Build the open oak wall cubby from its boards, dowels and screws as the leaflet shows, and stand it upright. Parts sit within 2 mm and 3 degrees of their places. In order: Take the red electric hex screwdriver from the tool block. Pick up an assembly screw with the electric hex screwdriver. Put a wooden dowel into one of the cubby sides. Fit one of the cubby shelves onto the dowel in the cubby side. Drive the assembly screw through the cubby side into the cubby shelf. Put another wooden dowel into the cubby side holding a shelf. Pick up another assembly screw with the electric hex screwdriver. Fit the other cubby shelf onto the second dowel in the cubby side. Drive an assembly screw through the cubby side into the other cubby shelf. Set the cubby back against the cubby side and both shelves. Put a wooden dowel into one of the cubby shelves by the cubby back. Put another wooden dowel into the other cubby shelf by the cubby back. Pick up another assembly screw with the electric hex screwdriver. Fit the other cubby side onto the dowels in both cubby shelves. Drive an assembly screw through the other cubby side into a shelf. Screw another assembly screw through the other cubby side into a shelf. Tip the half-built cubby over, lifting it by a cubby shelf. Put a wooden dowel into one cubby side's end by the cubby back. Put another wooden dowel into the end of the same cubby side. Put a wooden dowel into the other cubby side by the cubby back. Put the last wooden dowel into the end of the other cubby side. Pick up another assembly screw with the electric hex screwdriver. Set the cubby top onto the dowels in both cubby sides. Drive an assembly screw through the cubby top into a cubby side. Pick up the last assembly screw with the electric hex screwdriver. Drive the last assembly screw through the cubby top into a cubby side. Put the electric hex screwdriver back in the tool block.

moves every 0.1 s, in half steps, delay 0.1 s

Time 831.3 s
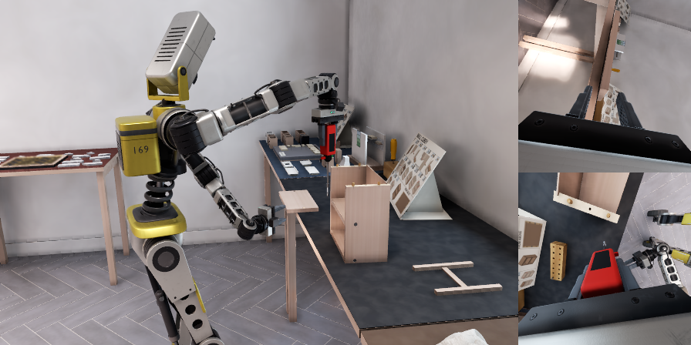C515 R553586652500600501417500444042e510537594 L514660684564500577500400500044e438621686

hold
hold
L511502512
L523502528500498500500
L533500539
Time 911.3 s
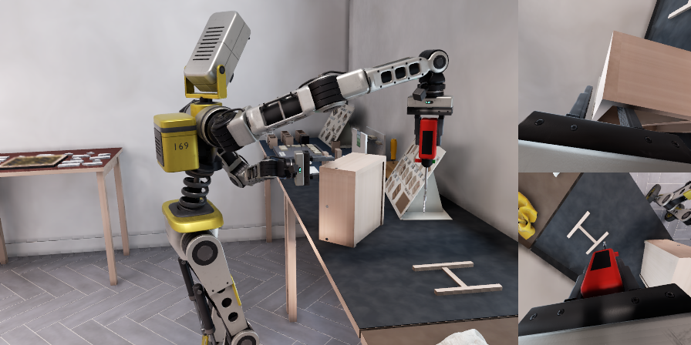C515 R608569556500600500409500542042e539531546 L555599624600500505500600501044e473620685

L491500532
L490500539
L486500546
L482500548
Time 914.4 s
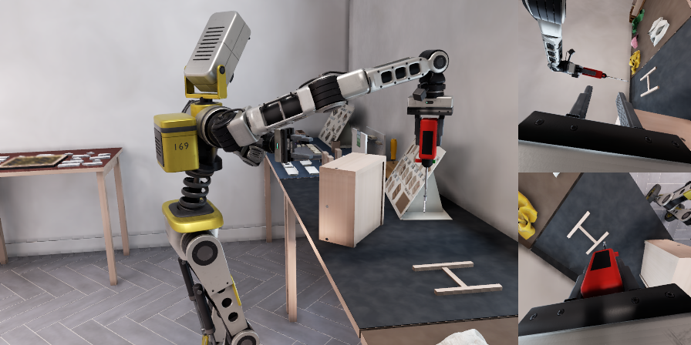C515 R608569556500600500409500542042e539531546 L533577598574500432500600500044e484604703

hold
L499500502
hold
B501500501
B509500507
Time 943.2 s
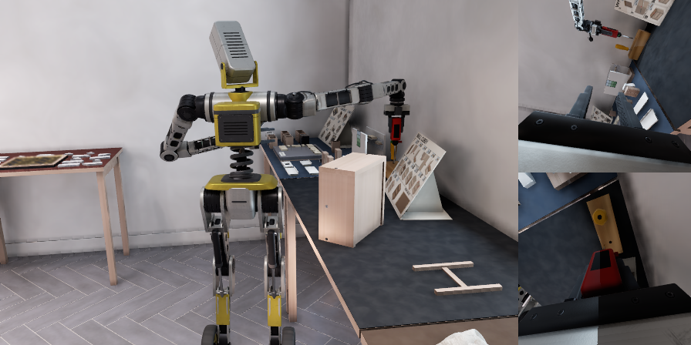C515 R653602790500600499600500496042e601550740 L508599787595499532501600500044e384612773

R517504499
hold
R500498500
hold
hold
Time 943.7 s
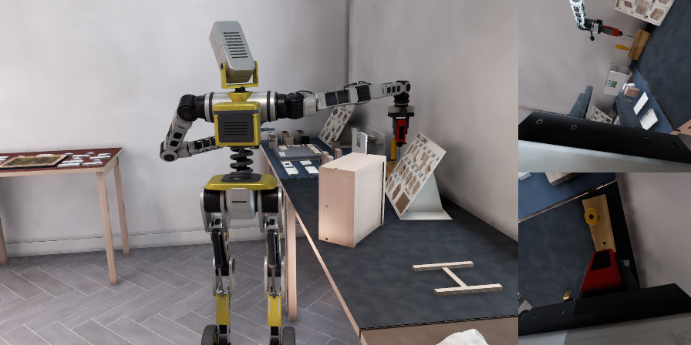C515 R657604789500600500600500501042e599551746 L507599787595499532501600500044e384612773

R497506500
R497516500
R500520500
R500518500
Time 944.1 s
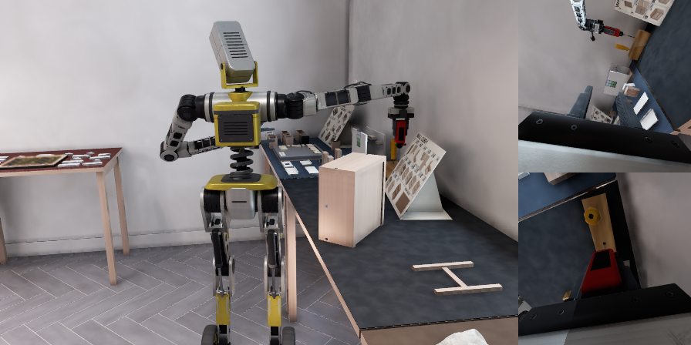C515 R657606789500600500600500501042e600552745 L507599787595499532501600500044e384612773

R498514499
R498512499
hold
R500500500
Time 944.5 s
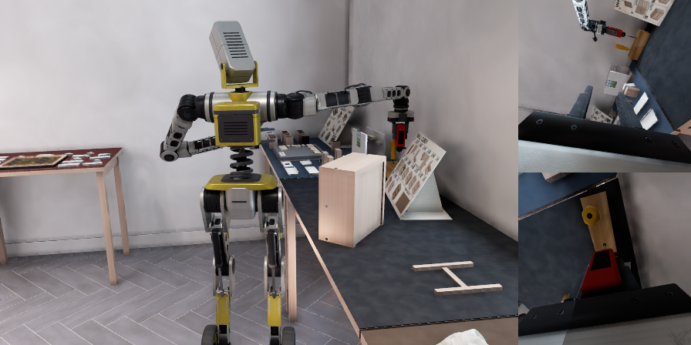C515 R656610789500600500600500501042e600553744 L508599787595499532501600500044e384612773

hold
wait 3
R499496502
hold
hold
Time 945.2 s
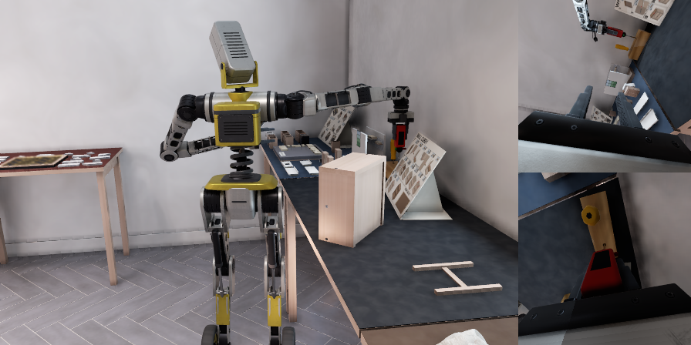C515 R656610789500600500600500501042e600553745 L508599787595499532501600500044e384612773

hold
R500510500
R500524500
R500534500
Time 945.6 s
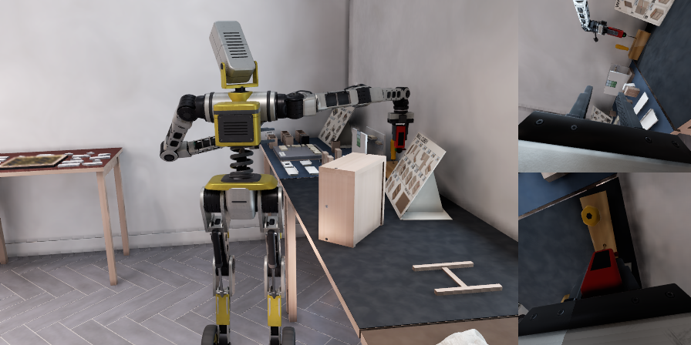C515 R656612790500600500600500501042e600554745 L507599787595499532501600500044e384612773

R498538499
R498538499
R498534499
R500524500
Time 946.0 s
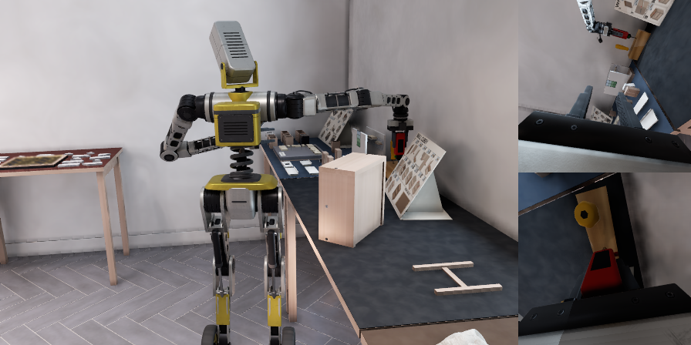C515 R656621789500600500600500501042e600557745 L508599787595499532501600500044e384612773

R500514500
R498506499499500502500
hold
hold
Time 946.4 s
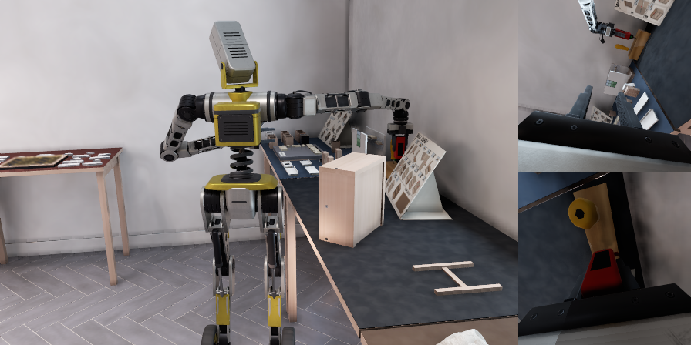C515 R657624790500600500600500501042e599559746 L508599787595499532501600500044e384612773

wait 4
R497498497
hold
hold
R497498497499500502533
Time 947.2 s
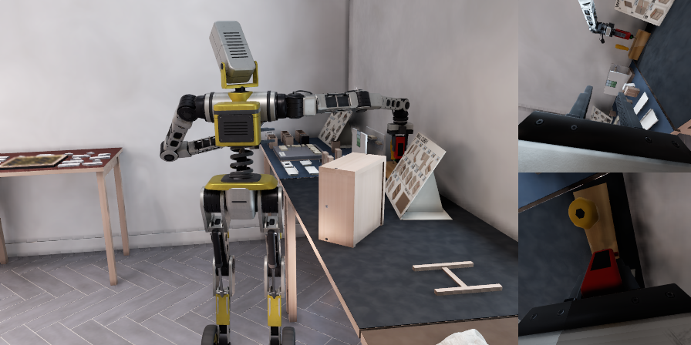C515 R656624790500600500600500501042e600559746 L508599787595499532501600500044e384612773

hold
hold
hold
hold
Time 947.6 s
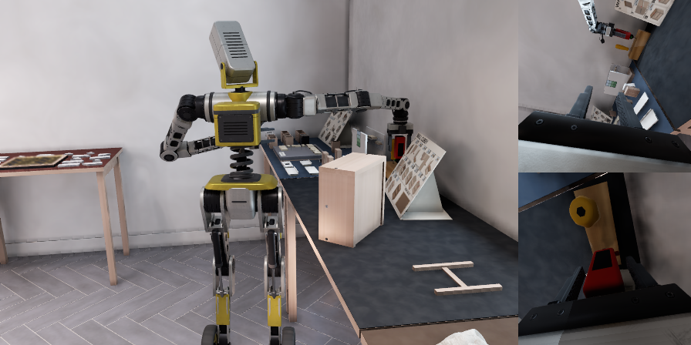C515 R656624789500600500600500501075e600559746 L507599787595499532501600500044e384612773

hold
R500498500
R500484500
R502464501
R500438500
